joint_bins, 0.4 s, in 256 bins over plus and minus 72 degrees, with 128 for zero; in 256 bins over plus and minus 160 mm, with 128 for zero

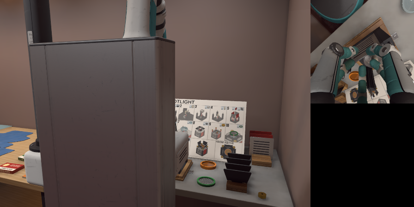R joints -8 8 141 0 30 9, 389 46 935, 1 0 -100, 100 -2 1, 35, tips 0 -26 147, 25 -8 147, 15 21 146, -15 21 147, -24 -8 147. Torso joints 703. Base. Camera -491 -257 1262, 92 35 -17, 36 -93 -1

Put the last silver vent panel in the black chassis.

150 121 117 128 146 106 57 128 128 127 128 128 128 128 128 128 128 128 128 128 128 128 128 128 128 128
